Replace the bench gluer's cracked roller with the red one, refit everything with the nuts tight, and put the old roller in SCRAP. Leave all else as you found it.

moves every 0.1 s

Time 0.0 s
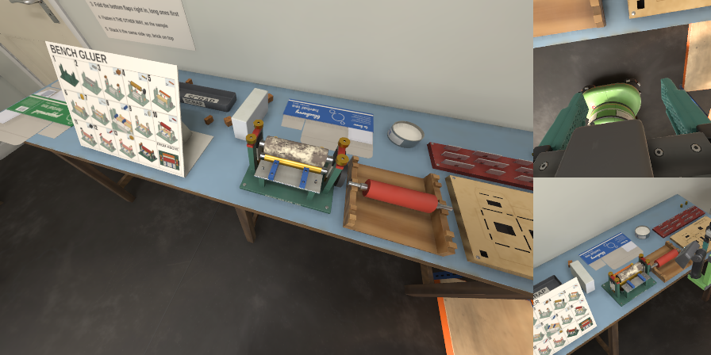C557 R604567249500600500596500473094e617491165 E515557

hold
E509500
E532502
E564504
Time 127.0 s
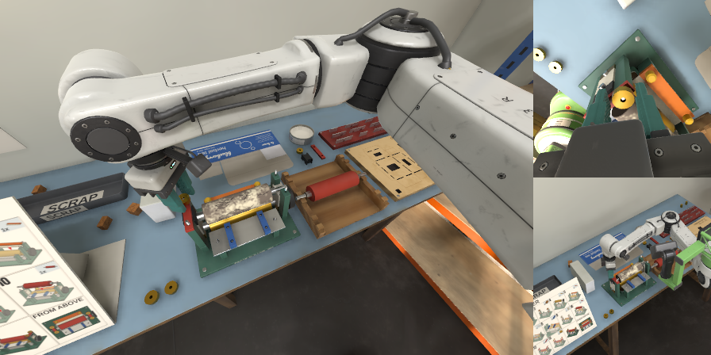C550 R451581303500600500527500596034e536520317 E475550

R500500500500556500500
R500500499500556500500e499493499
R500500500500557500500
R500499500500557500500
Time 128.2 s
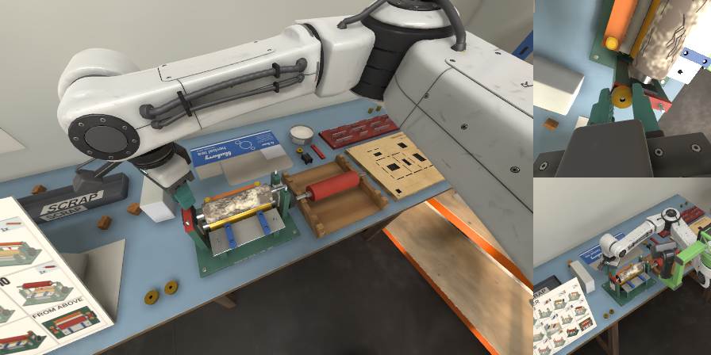C550 R451581303500600500586500448026e536516317 E475550

R500499499500445500500e502505501
R500499500500444500500
R500499500500443500500e500501500
R500499500500443500500
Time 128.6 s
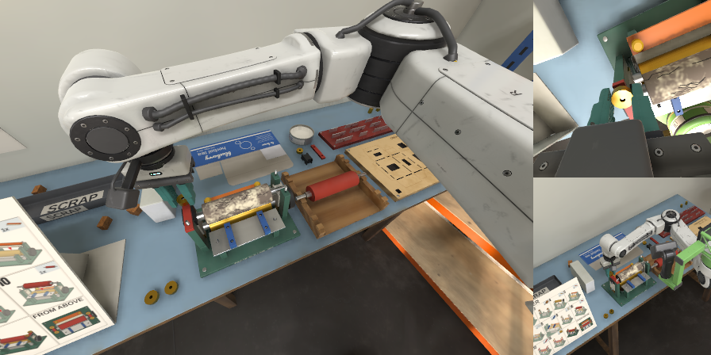C550 R451581303500600500596500527026e536518317 E475550

R500499500500443500500
R500499499500443500500e501505501
R500499499500443500500
R500499499500443500500e500502500
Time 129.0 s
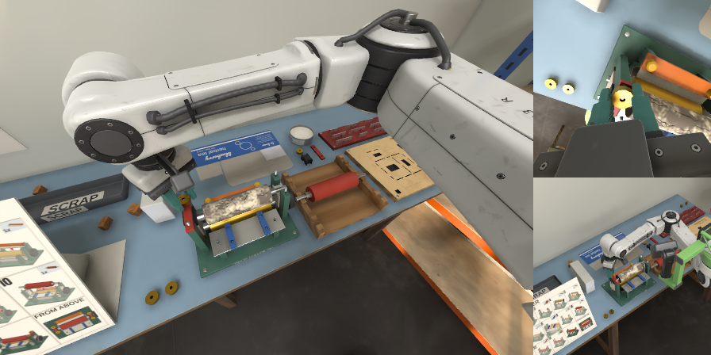C550 R452582303500600500545500590026e536521317 E475550

R500499499500443500500
R500499499500443500500e500501500
R500499499500443500500
R500499499500443500500
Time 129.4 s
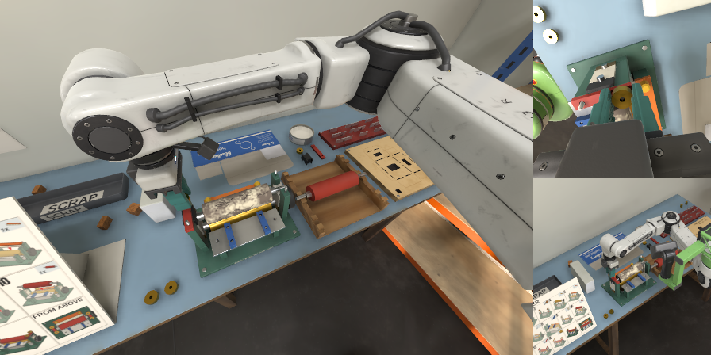C550 R452581303500600500463500593026e537521317 E475550

R500499499500443500500e499503500
R500499499500443500500
R500499499500443500500e500500500
R500499499500444500500
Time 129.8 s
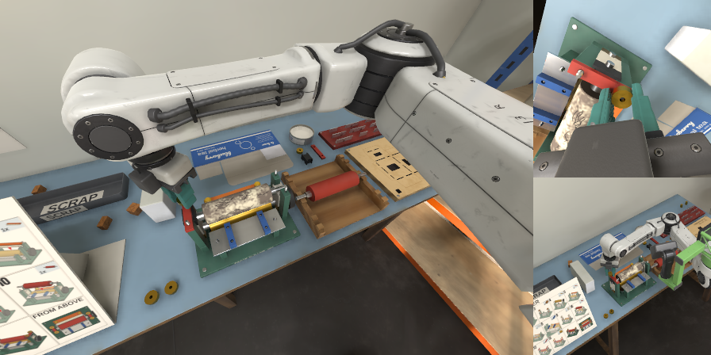C550 R451581303500600500406500535026e537523317 E475550

R500499499500444500500
R500499499500443500500e499503500
R500499499500443500500
R500499499500443500500e500501500
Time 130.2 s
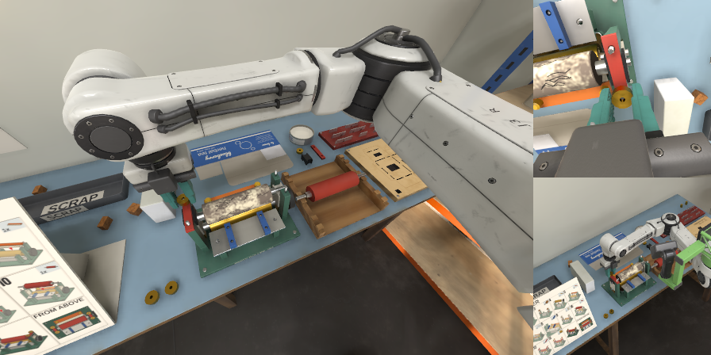C550 R451581303500600500411500455026e537525317 E475550

R500499499501443500500
R500499499501443500510e500501500
R500499499500443500508
R500499499500447499500e500500500
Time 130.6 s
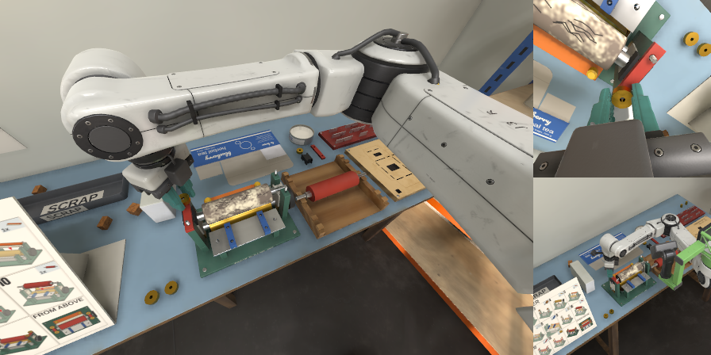C550 R451581303500600500474500404026e536525317 E475550

R500499499500466500500
R500499500500487500500
R501500500
hold
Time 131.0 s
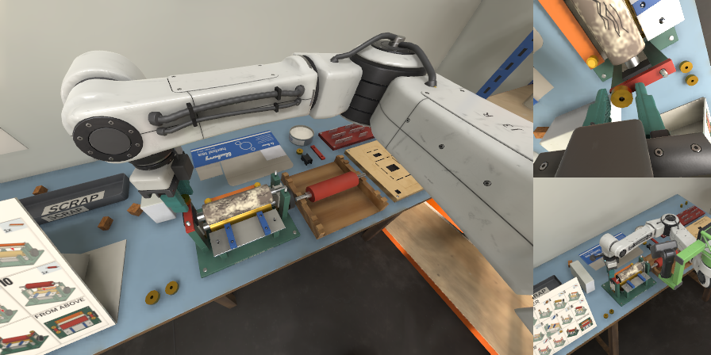C550 R451581303500600500504500400034e536526317 E475550

hold
hold
R500500500500523500500
R500500500500546500500
R500500500500556500500e501496500
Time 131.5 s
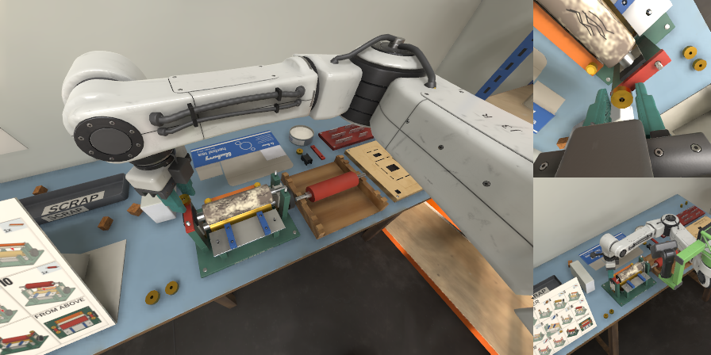C550 R451581303500600500472500404034e536526317 E475550

R500500500500557500500
R500499500500557500500e501496500
R500499500500556500500
R500499500500556500500e501496500
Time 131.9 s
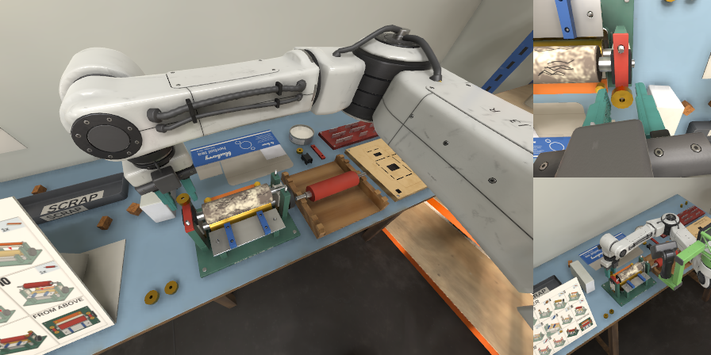C550 R451580303500600500410500456034e536524317 E475550

R500500499500557500500
R500500500500557500500e500497500
R500500500500556500500
R500500500500556500500e500496500
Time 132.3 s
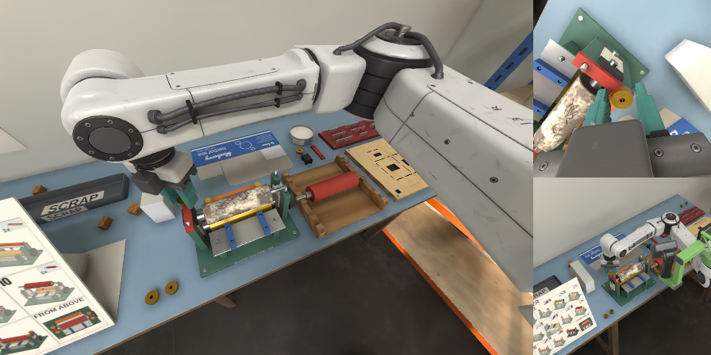C550 R451581303500600500407500537034e537523317 E475550

R500500499500557500500
R500499500500557500500e498494499
R501500500500557500500
R501499500500556500500
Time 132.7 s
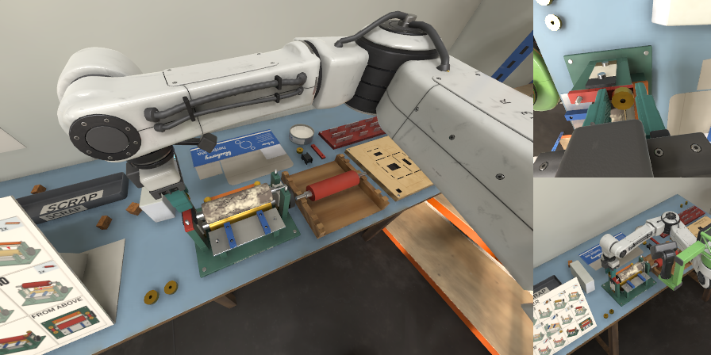C550 R451580303500600500465500594034e536521317 E475550

R500499500500556500500e501495500
R500500500499557500500
R500500500500557500500e501496500
R500500500500557500500
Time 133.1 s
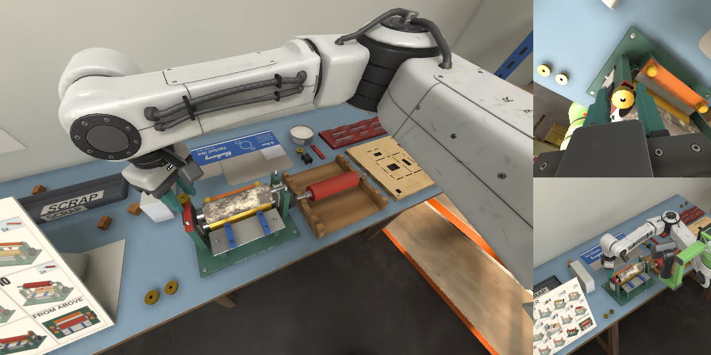C550 R451581303500600500546500589034e536520317 E475550

R500499499500556500500e499493499
R500500499500556500500
R500500500500557500500
R500500500500557500500e502495500
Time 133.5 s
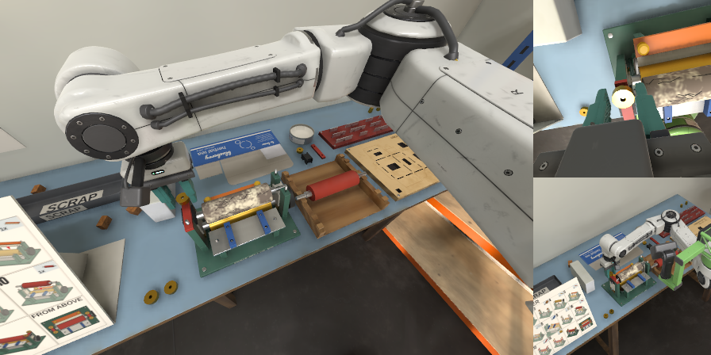C550 R451580303500600500597500526034e536518317 E475550

R500499500500556500500
R500499500500556500500
R500500500500553501466e502496500
R500500500500535501500
